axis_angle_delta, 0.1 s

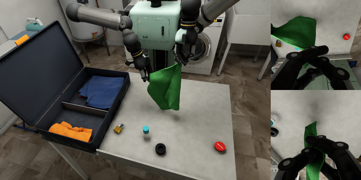R 433 48 236, 8 36 -93, -100 2 -7, 0, tips 0 -2 144, 23 -9 140, 0 13 149, -23 -12 140. L 446 225 384, 25 1 -97, 12 99 4, 0, tips 0 -5 141, 23 12 140, 0 -17 150, -23 12 140. Base. Camera 1106 271 853, -65 -30 -70, -32 94 -10

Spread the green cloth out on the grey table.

right position: 0.1 -0.5 0.8; rotation: -1.00 -0.04 0.00 3.0; thumb: 0.0 2.3 -1.5; index: 0.0 0.0 0.0; middle: 0.0 -2.4 -1.0; ring: 0.0 0.0 -0.1
left position: -0.1 0.7 -0.8; rotation: -0.23 0.05 0.97 8.8; thumb: 0.0 -1.5 -1.1; index: 0.0 -0.1 0.0; middle: 0.0 2.8 -1.1; ring: 0.0 0.0 0.0
base: 0.0 0.0 0.0
